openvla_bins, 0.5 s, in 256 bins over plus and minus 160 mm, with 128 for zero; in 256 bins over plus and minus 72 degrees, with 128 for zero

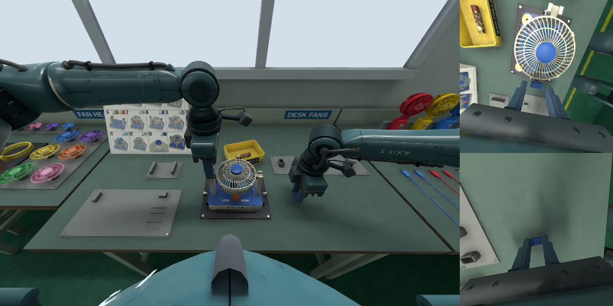R 212 130 481, 1 75 66, -1 66 -75, 23. L -50 38 400, 0 74 67, 0 67 -74, 38. Base. Head 0 42. Camera 447, 0 -74 -67

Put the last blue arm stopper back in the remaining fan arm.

81 77 83 128 128 128 27 59 110 113 128 128 128 87 128 128 128 128 128
